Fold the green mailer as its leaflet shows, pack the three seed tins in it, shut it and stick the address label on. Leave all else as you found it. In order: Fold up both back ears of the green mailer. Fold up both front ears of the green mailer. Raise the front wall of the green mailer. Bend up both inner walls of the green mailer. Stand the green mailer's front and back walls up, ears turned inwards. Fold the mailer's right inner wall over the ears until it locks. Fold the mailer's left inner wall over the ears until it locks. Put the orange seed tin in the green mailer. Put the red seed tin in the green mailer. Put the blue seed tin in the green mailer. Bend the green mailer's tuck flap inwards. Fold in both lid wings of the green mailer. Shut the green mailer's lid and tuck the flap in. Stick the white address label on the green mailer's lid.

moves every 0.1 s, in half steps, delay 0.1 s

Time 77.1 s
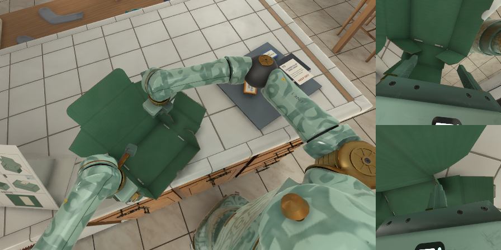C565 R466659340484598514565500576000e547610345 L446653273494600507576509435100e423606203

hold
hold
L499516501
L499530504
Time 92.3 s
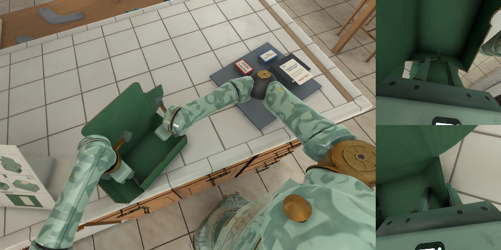C565 R469673329467590528565500576033e553628346 L439663285499600501575501434040e425613214

R508508511499500499492 L497510500500500503503
R508504511 L497508500
R508500511500500497490 L500508500
R507496510501502499473 L500508500500500500500
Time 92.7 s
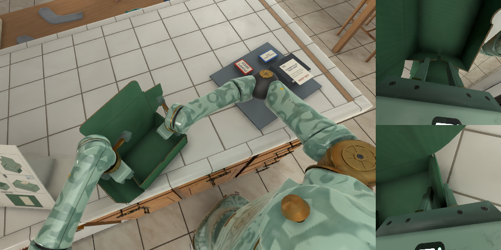C565 R470673330467590527565501576026e554628347 L439663285498600501575502434043e425613214

R504494507503502497500
hold
hold
hold
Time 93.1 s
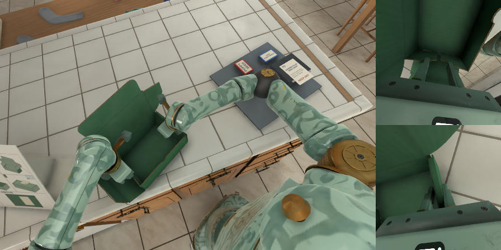C565 R471672331466590527565502576021e555627347 L439663285498600502575502434043e425613214

hold
R501498504
R501494504
R501492504
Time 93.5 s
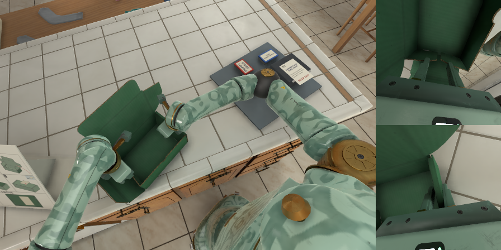C565 R471672331467590527565501576020e555627347 L439663285498600501575502434043e425613214

R501494504
hold
R501498501
hold
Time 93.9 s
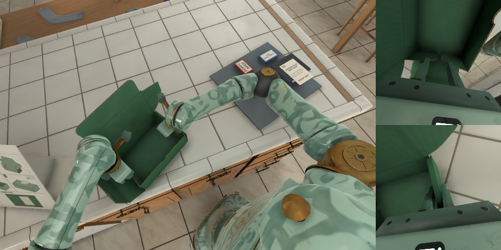C565 R471671331467590527565501576017e555626347 L439663285498600501575502434043e425613214

hold
hold
R501512501501500499506
R501522501
R501526501
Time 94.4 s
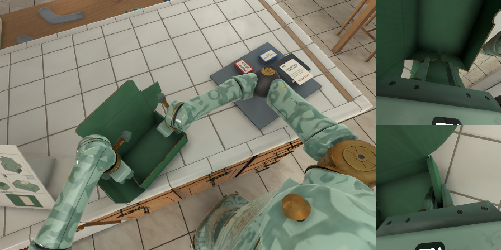C565 R471672331467590527565501576017e555628347 L439663285498600501575502434043e425613214

R500526500
R500530500
R500534500
R499534501
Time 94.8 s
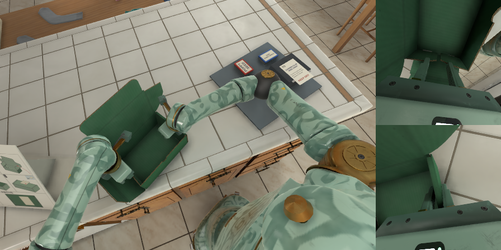C565 R471675331467590528565500576018e555629347 L439663285498600502575502434043e425613214

R499532501 L500510500
R500530500
R500534500
hold
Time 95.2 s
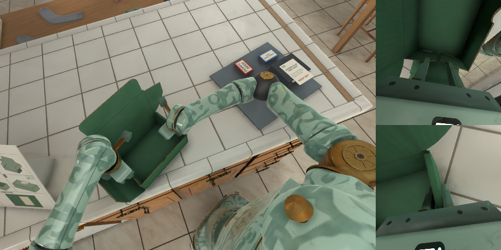C565 R471677331467590527565501576017e555630347 L439663285498600502575502434043e425613214

hold
hold
R499534501
R499538501
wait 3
R499528501503500500490
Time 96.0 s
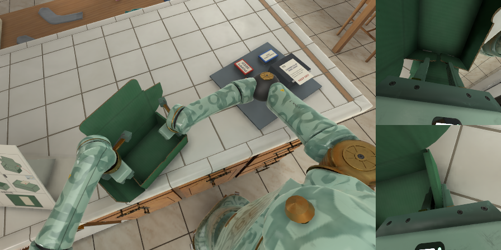C565 R471677331468591527565501576017e555630346 L439663285498600502576502435043e425613214

R499520501
R499510501
R499502501
R499494501
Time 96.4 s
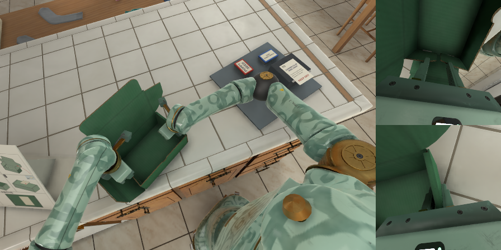C565 R471677331468591527565501576016e555630347 L439663285499600501576502434043e425613214

R499486501
hold
R496494499503502503493
R496496499503502503494
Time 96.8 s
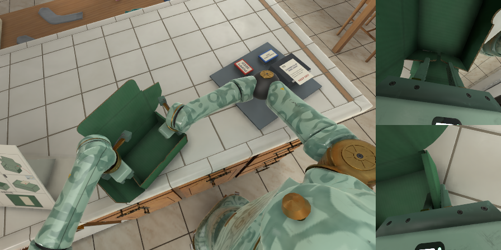C565 R472676331469591527565500576011e555629347 L439663285498600501575502434043e425613214

R496496499503500503495
R496498499501500504495
hold
hold
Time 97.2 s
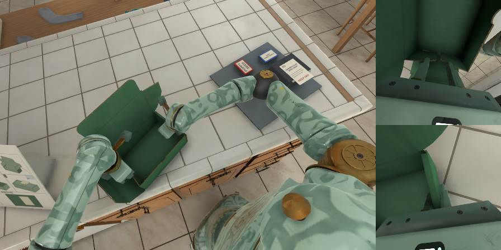C565 R471676331469591527565500576010e555629347 L439663285498600501575502434043e425613214

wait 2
R496502499500502503506
R496510499
R497514497
R497514497
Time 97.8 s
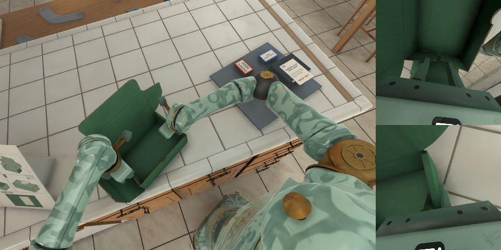C565 R471677331468591526565501576010e555630347 L439663286498600501575502434043e425613214

R497520497504502501500
R499526499
R499532499
R499538499
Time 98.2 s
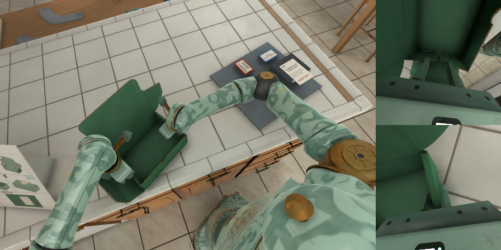C565 R471677332468591526565501576010e555630347 L439663285498600502575502434043e425613214

hold
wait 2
R499526499503502500490
R499514499503500500500
R500502500
